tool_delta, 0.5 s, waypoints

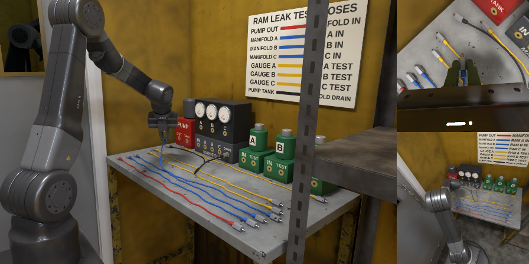R -132 291 1145, 0 85 53, 100 -1 1, 15. Base. Camera 376, 0 23 97, 100 0 0

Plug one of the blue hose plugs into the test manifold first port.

R480593505465499557485
